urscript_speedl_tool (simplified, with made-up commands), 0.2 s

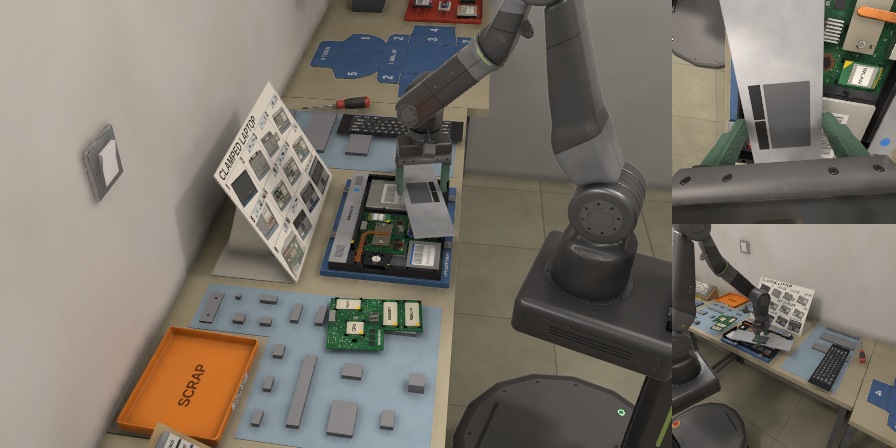R 167 871 1276, 0 100 0, -100 0 -8, 85. Base. Camera 1744, -1 60 80, 100 2 0

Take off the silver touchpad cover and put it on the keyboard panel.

speedl(in_tool([-0.240, -0.015, -0.002, 0.00, -0.01, -0.85]), a=5)
rq_move(81)
set_base([0.000, 0.000, 0.00])
